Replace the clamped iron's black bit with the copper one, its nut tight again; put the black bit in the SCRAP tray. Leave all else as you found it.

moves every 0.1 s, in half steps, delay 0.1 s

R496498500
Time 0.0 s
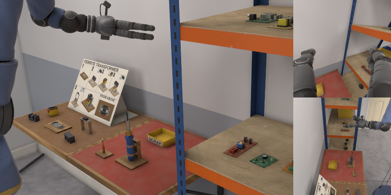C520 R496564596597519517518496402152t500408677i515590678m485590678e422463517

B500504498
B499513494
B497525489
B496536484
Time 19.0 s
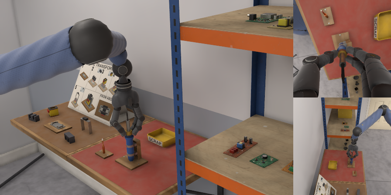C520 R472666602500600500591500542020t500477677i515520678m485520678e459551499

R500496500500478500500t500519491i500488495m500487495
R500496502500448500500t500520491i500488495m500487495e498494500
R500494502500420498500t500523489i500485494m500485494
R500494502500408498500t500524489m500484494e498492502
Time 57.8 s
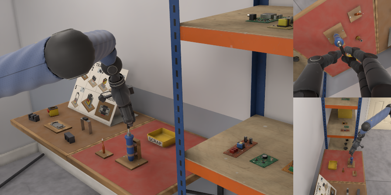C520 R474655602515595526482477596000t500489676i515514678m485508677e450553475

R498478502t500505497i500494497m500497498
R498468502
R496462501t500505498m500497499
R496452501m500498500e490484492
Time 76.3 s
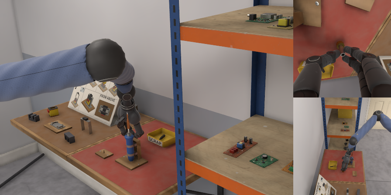C520 R472690640500593537426475562005t500484678i515513680m485510678e466567509

Rt500506497i500493497m500498498
Rt500509497i500491497m500497498
hold
Ri500491496
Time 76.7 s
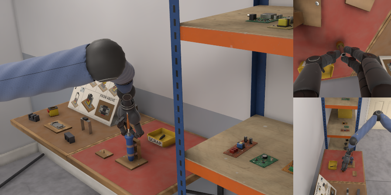C520 R472690640500593537426475562003t500485676i515513679m485507677e466567509

R498496500t500506498i500490496
R498488500
R498476502
R496466501
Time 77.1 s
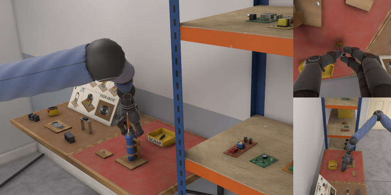C520 R472689640500593537426475562002t500485676i515514679m485505676e466566508

R496458501
R498444502e491472492
R500440500e491470494
R498458500e495484497
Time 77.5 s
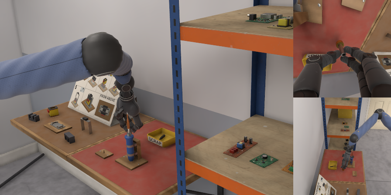C520 R472681640500593538426475562002t500485676i515514679m485505676e464562507

Re498498498
hold
hold
hold
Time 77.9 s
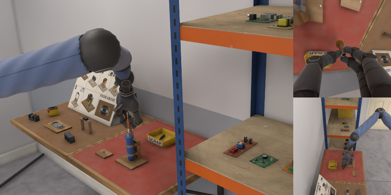C520 R472676640500593537426475562002t500485676i515514679m485505676e463559506

R498496502
R499486496500502500500
R498464481500508500500
R497440467500516500500
R495424454500522500500e476470448
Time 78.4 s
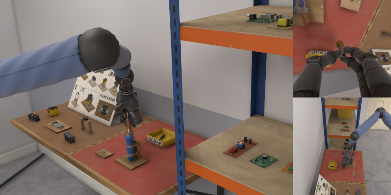C520 R472674639501593537427475563002t500485676i515514679m485505676e462558503

R498416451498524500500e473464445
R498414451498524500500e471466445
R498416451498524500500e470472447
R499414449498524500500e470474449
